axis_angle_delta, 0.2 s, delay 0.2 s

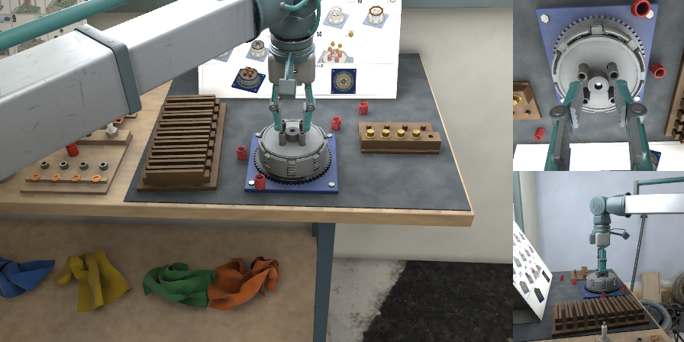R 661 -506 97, 0 0 -100, 0 100 0, 34. Base. Camera -12 -528 581, 74 10 -66, 9 -99 -5

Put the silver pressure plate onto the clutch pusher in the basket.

position: 1.1 -0.8 1.3; gripper: 3.2
base: 0.0 0.0 0.0
